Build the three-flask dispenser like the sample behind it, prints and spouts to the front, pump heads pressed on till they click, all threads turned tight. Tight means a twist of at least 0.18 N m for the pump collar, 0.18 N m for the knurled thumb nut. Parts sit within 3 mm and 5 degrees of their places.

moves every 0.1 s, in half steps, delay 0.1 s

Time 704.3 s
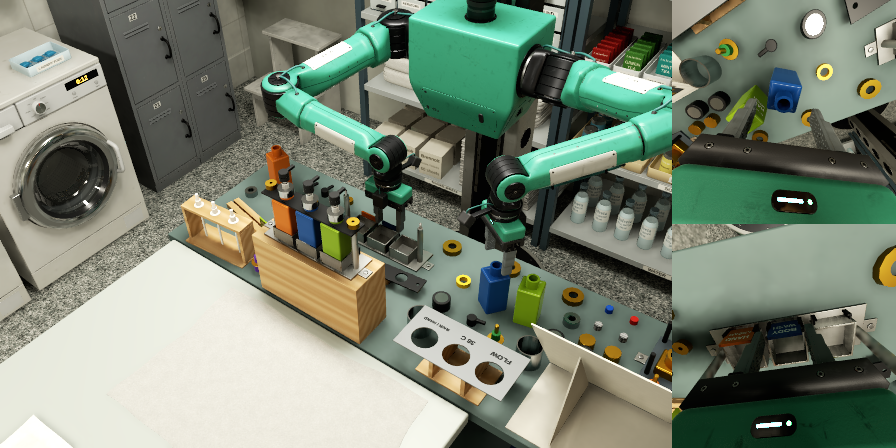C541 R512782573500600500578500438054e446721638 L568757512500600500474500597072e658686533

R495420503
R482400505
R461400507500502500500
R426426510500504500500
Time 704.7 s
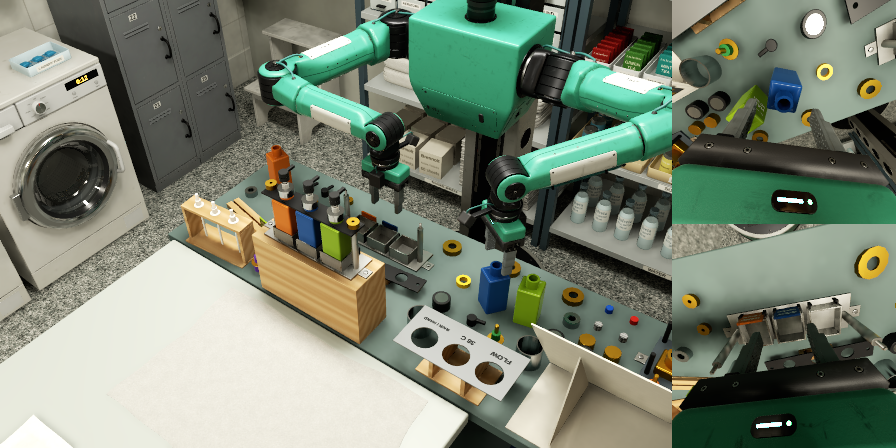C541 R510764573500600500578500438060e445713639 L568757512500600500474500597072e658686533

R394460513500508500500
R379486516500510500500
R377498515500510500500
R381510515500510500500
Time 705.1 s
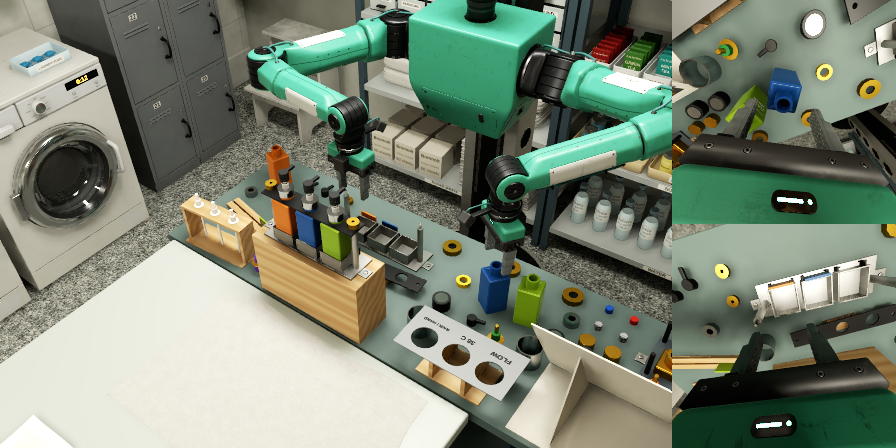C541 R484757575500600500574500433060e436709655 L568757512500600500474500597072e658686533

R384520515500512500500
R381526515498512501500
R383528513498512501500
R383530513501510502500e485510537
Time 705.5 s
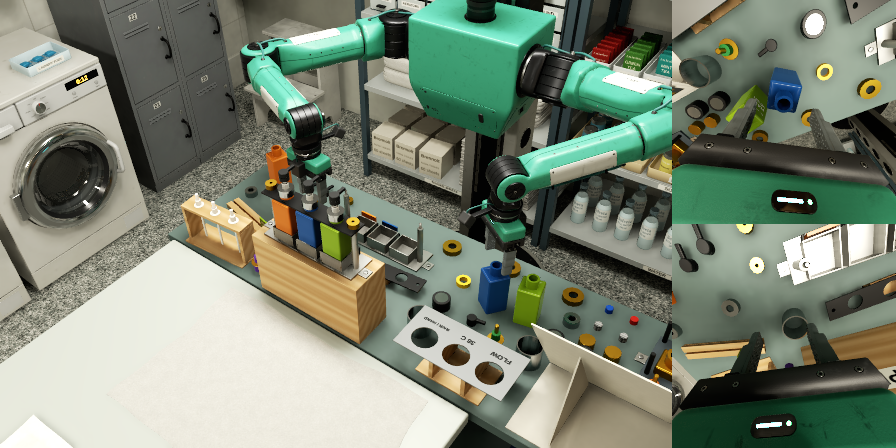C541 R462761578501600500569499428060e431711664 L568757512500600500474500597072e658686533

R385530514501510502500e488508532
R394528513498508501500
R407528514498506501500
R435536509
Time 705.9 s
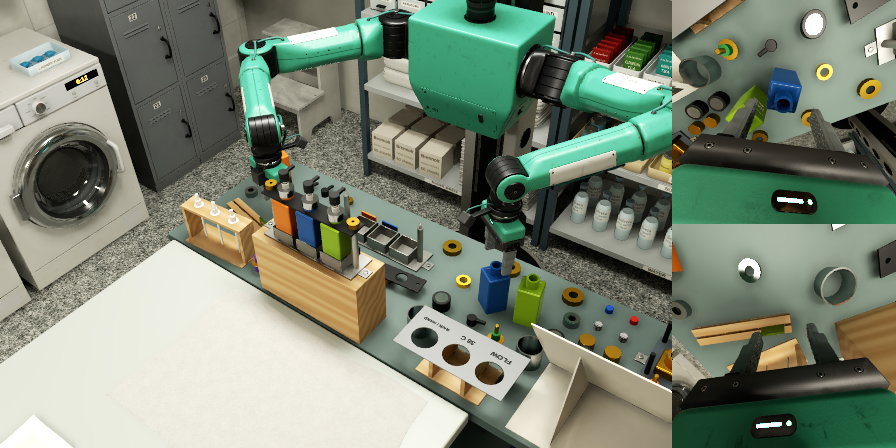C541 R436769580501600500564500423060e428714674 L568757512500600500474500597072e658686533

R465540505501502502500
R485536503
R497522502
R501508502498500501500
